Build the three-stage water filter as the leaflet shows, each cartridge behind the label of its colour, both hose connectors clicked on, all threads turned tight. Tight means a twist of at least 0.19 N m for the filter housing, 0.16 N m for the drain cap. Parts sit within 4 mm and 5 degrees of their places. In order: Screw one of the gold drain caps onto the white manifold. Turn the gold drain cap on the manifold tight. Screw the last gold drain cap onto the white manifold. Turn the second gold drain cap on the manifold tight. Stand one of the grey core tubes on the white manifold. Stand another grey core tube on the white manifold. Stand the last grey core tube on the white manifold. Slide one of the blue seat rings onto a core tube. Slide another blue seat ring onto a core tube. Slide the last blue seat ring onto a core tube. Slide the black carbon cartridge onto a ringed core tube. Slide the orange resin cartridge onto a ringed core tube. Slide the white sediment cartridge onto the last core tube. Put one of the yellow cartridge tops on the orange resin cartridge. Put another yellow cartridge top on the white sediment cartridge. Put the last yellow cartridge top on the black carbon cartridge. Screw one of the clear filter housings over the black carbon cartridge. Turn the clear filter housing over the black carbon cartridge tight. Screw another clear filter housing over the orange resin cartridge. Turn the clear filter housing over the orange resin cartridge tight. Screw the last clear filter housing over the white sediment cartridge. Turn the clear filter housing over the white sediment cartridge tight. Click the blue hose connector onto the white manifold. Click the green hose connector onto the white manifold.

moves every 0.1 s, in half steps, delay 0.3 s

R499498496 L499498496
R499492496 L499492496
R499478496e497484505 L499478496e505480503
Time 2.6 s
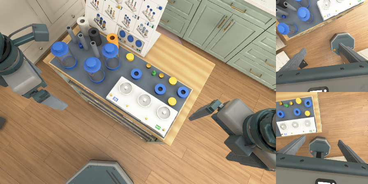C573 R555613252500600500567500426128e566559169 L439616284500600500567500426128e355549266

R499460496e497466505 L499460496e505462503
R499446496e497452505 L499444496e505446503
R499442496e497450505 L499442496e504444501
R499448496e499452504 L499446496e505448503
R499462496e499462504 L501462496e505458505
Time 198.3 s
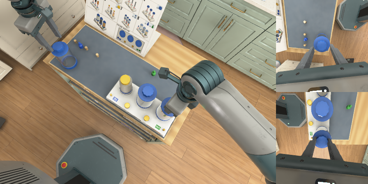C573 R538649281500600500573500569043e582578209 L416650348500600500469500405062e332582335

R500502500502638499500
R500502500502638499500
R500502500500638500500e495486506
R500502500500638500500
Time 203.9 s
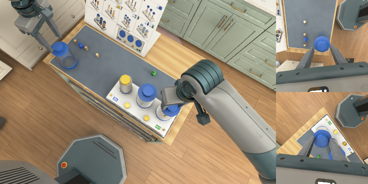C573 R538649282500600500401500484052e583583209 L416650348500600500469500405062e332582335

R499498496500508500490
R500498497500544500490
R500500497500584500500e500494500
R499500496502614499500
R498500497502624499500
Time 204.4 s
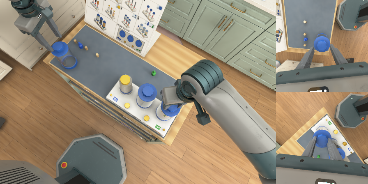C573 R538649282500600500401500485042e583583209 L416650348500600500469500405062e332582335

R498500497502626499500e498490501
R498500497500628500500
R498500497500628500500
R496500498500628500500
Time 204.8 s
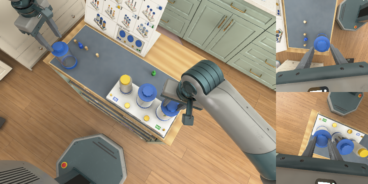C573 R538649282500600500409500542042e583582209 L416650348500600500469500405062e332582335

R496500498500626500500e498492504
R496500498500626500500
R496500498500628500500
R496500501500628500500e498492504
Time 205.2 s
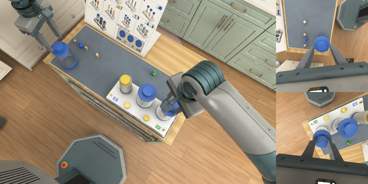C573 R539649281500600500465500594042e583581209 L416650348500600500469500405062e332582335

R496500501500628500500
R496500501500626500500e496486505
R496500501500628500500
R497500502500628500500
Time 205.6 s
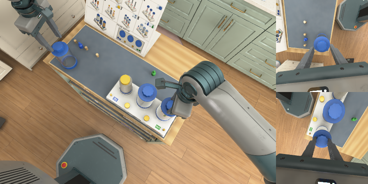C573 R539649281500600500541500591042e583579209 L416650348500600500469500405062e332582335

R497500502502628499500e496490505
R497500502502626499500
R498500504502626499500
R500500503502628499500e497488502
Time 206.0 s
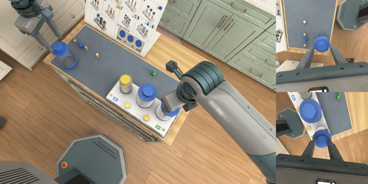C573 R538649281500600499593500536042e582577209 L416650348500600500469500405062e332582335

R500500503502628499500
R500500503502628499500
R500500503502628499500e495488506
R501500502502628499500
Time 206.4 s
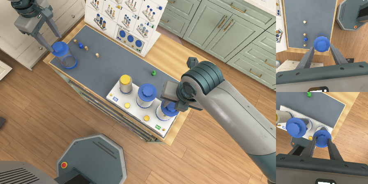C573 R538649281500600499592500461042e582575209 L416650348500600500469500405062e332582335

R501500502500628497500
R501500502500626497500e495486506
R503500500499626498500
R503500500500620500500
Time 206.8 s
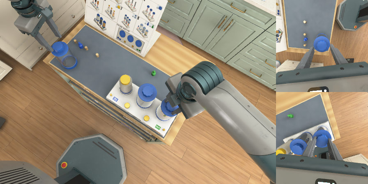C573 R538649281499600500538500407042e582573208 L416650348500600500469500405062e332582335

R502500499500584500500
R502500499500544500500
hold
hold
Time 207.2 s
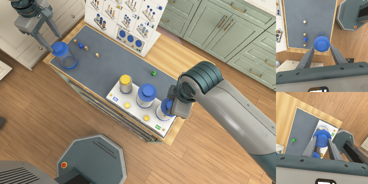C573 R538649281500600500463500407042e581571209 L416650348500600500469500405062e332582335

hold
R502500499500500500515
hold
hold
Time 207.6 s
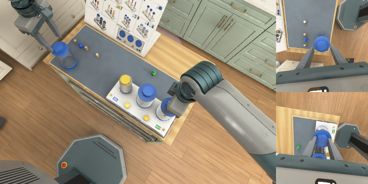C573 R538649281500600500446500416042e581570209 L416650348500600500469500405062e332582335

hold
R498496497500492500500
R498496497500456500500e498496504
R500498497500414500500
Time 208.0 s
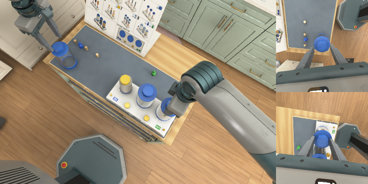C573 R538650282500600500446500416057e581571209 L416650348500600500469500405062e332582335

R500500497500384500500
R500500497500374500500
R500500497500372500500e502514503
R500500497500372500500
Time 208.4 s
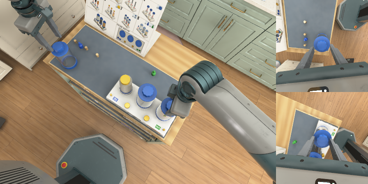C573 R538649282500600500475500403057e581570209 L416650348500600500469500405062e332582335

R500498497500372500500
R500498497500372500500
R500498497500372500500e501512504
R500500497500372500500
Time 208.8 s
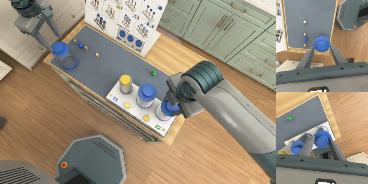C573 R538650282500600500550500413057e581573209 L416650348500600500469500405062e332582335

R500498497502374499500
R498500497502374499500e499510506
R498498497500372500500
R500500497500372500500
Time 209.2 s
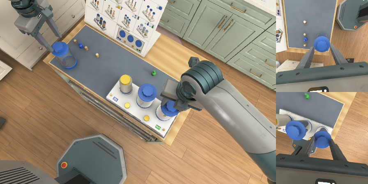C573 R538650282500600500596500474057e582575209 L416650348500600500469500405062e332582335

R500498497500372500500
R500500497500372500500e501508502
R500498497500372500500
R500500497500372500500
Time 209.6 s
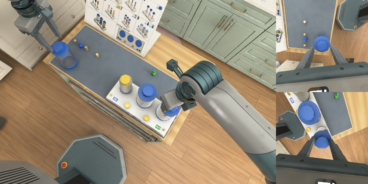C573 R538650282500600500587500549057e582577209 L416650348500600500469500405062e332582335

R499498498500372500500
R500500497500372500500e499510506
R500498497502372499500
R500498497502372499500
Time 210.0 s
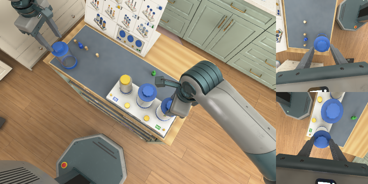C573 R538650282500600500528500596057e582579209 L416650348500600500469500405062e332582335

R498498497500372500500
R499498498500372500500e499510506
R500500497500372500500
R500500497500372500500
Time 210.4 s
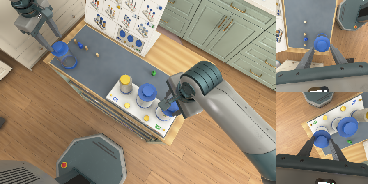C573 R538650282500600500452500588057e583581209 L416650348500600500469500405062e332582335

R500500497500372500500e500506503
R499498498500380500500
R499498498500416500500
hold
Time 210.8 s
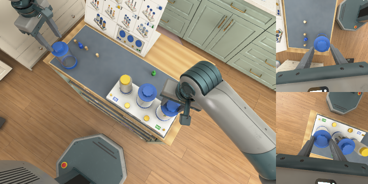C573 R538650282500600500404500528057e583583209 L416650348500600500469500405062e332582335

hold
R500498497501498502500
hold
hold
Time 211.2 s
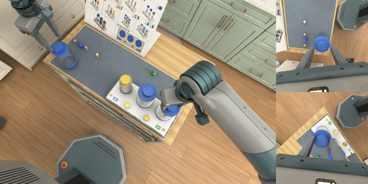C573 R538650282501600500402501482057e583583209 L416650348500600500469500405062e332582335

R499500496500500500460
R500500497500500500460
R500500497500500500460
R500500497500500500490
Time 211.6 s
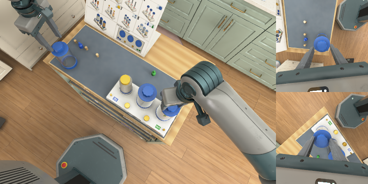C573 R538650282500600500402500482052e583583209 L416650348500600500469500405062e332582335

R500500497500508500490 L500500497
R500500497500544500490 L500514497
R500500497500586500500 L502528496
R499500496500614500500e496490505 L502538496
R498500497500624500500 L502538496e509510506
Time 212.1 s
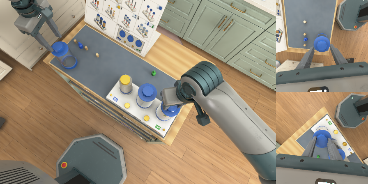C573 R538650282500600500401500484042e583583209 L416651348500600500469500405062e332582335

R498500497500626500500 L500530497e505506504
R498500497500628500500 L500520497
R498500497500628500500 L498510497
R496500498500628500500
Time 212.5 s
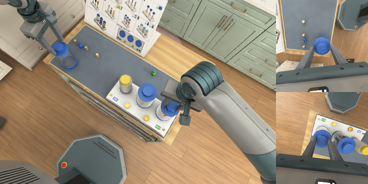C573 R538650282500600500413500549042e583582209 L416657348500600500469500405062e332584335

R496500498500628500500e498492504
R496500498500628500500
R496500498500628500500
R496500501500628500500e496492508
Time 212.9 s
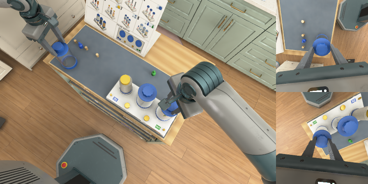C573 R538650281500600500473500596042e583581209 L416659348500600500469500405062e332585335

R496500501500628500500
R496500501500628500500
R496500501501628502500e496492505
R497500502501628502500
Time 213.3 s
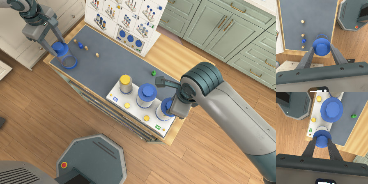C573 R538650281500600500548500587042e583579209 L416659348500600500469500405062e332585335

R497500502501628502500
R497500502503628500500e497488502
R498500504502628499500
R500500503502628499500
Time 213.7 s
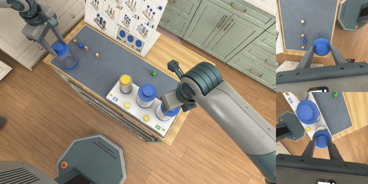C573 R538650281500600500596500528042e582577209 L416659348500600500469500405062e332585335

R500500503502628499500
R500500503502628499500e498490501
R500500503502628499500
R501500502502628499500
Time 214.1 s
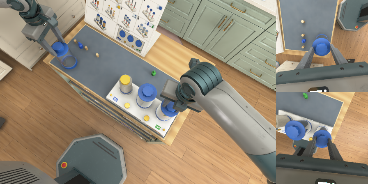C573 R538650281500600500588500452042e582575209 L416659348500600500469500405062e332585335

R501500502502628499500e497488502
R501500502502628499500
R501500502502628499500
R503500500500622500500e497488502
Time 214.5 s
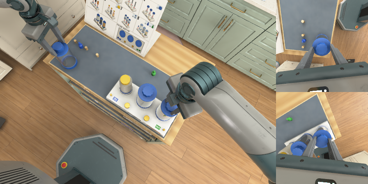C573 R538650281500600500529500404042e582574209 L416659348500600500469500405062e332585335

R500500500500590500500
R500500500500550500500
hold
hold
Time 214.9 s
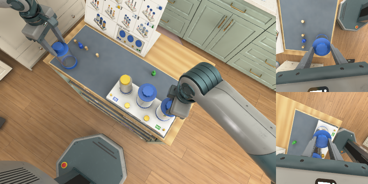C573 R538650281500600500459500409043e581572209 L416659348500600500469500405062e332585335

hold
hold
hold
L503498498
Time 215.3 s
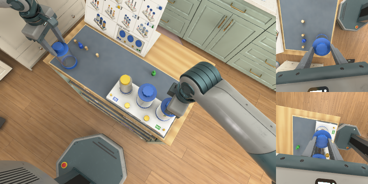C573 R538650281500600500448500415042e581571209 L416659348500600500469500405062e332585335

hold
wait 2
R500500500500504500519 L500498497500500500460
L500498497500500500460
L500498497500500500460
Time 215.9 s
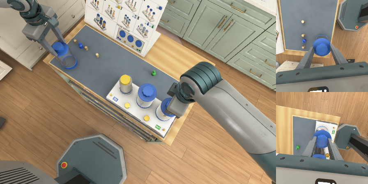C573 R538650281500600500448500415042e581571209 L417659348500600500469500405062e332585335

L500498497500500500490
R499492496 L502492496500498500490
R502462496503492500500 L505460494500494500490
R504432495501480502500 L514424492501488502500
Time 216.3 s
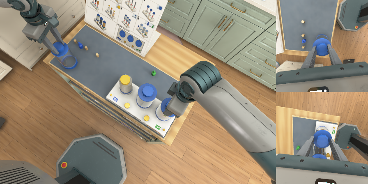C573 R538651282500600500446500416061e581571209 L417659348500600500469500405042e333585335

R510422493500450500500 L537394479501468502500
R516436488500422500500 L560384467500446500500e562440518
R522460489500400500500 L581390458500426500500e581428521
R527480489500390500500 L595400453500416500500
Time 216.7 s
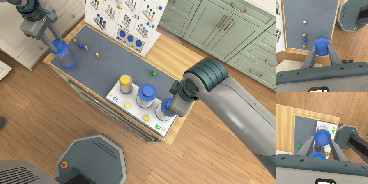C573 R538644282500600500452500412061e581569208 L418652347500600500474500404042e333583335

R526494488500384500500e506514491 L600414449500410500500
R526502488500384500500e507518490 L603422447500408500500
R523508487500384500500e507518490 L602430445500406500500
R522512489502390499500 L602436445500404500500
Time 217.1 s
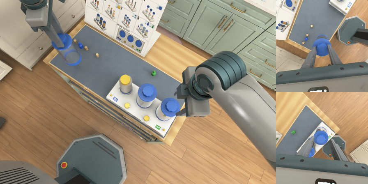C573 R542637280500600500510500401061e581568205 L432633340500600500518500402042e345571339

R518516491502404499500 L604442446502402499500
R514514492502422499500 L606448445502400499500
R508508494499452498500 L606452445502400499500e611434478
L606458445500400497500e611436471
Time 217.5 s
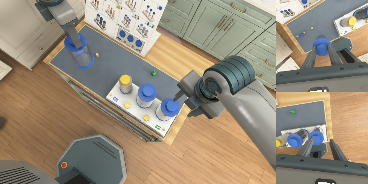C573 R546639279500600500571501430061e583571202 L450621331499600500568500427042e364559340

R499498498500494500500 L607464446500400497500e611438464
L606470445500398497500e613446460
L604484446499400498500e611456458
L600498449502406499500e606466457
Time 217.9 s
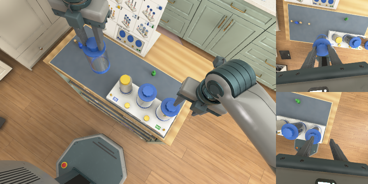C573 R548640278500600500588500452061e584573201 L469614322499600500598501479042e383547337

L578518461502426499500e584484469
L552532473502450499500e561498481
L525528486500472497500
hold
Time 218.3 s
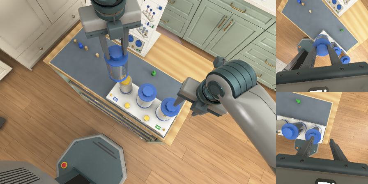C573 R548640278500600500588501453061e584574200 L488612313499600500593501538042e403538329

L496502498
hold
hold
hold
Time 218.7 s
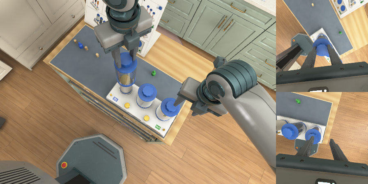C573 R548640278499600500588501453061e584573200 L493616310500600500585500553042e410537326

R499498498
R497498500 L496498501
R494496499
hold
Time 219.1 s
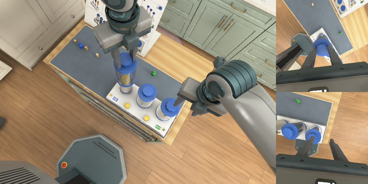C573 R548640278499600500588501453061e584573200 L493616310500600500585500553042e410537326

L494498499
R497498500
hold
hold
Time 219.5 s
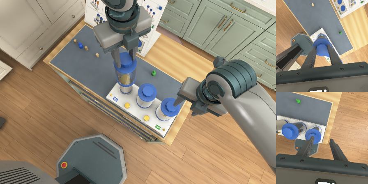C573 R548640278499600500588501453061e584573200 L493616311500600500585500553042e410537326

L496528498
L496562498
L494594499
L494606499e520552523
L494608499e521552521
L493604498e522552519
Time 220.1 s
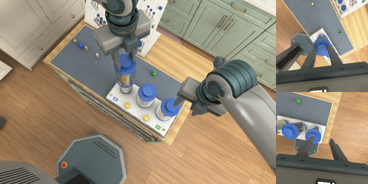C573 R548640278499600500588501453061e584573200 L493621310500600500585500553042e411539328

L496584498e519546515
L496562498e516536511
L497534500
hold
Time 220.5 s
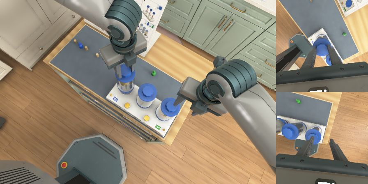C573 R548640278499600500588501453061e584573200 L493640311500600500585500553042e414548331

hold
hold
hold
L497500500500546500500
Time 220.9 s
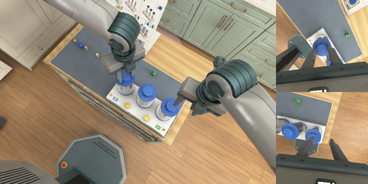C573 R548640278499600500588501453061e584573200 L493648310500600500585500553042e416552332

L497500500500592500500
L497500500500626500500e496540518
L497500500500632500500
L497500500500634500500e498536514
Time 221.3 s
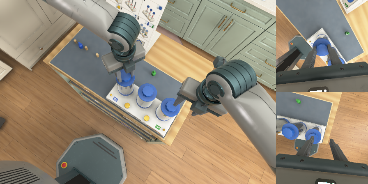C573 R548640278499600500588501453061e584574200 L493648310500600500591500541042e415552333

L497500500500634500500
L497500500500636500500e500536513
L497500500498634501500
L497500500500634500500e500532510
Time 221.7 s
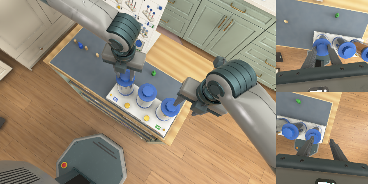C573 R548640278499600500588501453061e584574200 L493648310500600500593500463042e414558336

L496500498500634500500
L497500500500636500500e500528507
L497500500500636500500
L497500500500634500500e502526506
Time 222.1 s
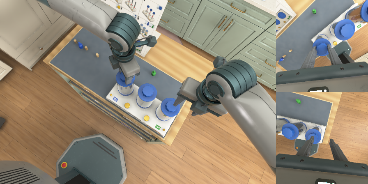C573 R548640278499600500588501453061e584573200 L493648310500600500537500407042e414564338

L496500501500634500500
L496500501500634500500e504524505
L496500501500634500500
L496500501500634500500
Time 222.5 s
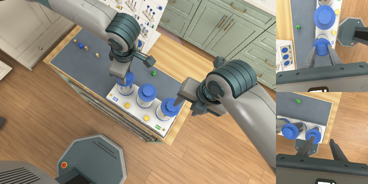C573 R548640278499600500588501453061e584574200 L493649310500600500457500410042e413568339

L496500501500634500500e505526504
L497500500500634500500
L497500500500634500500e504518502
L497500500500634500500
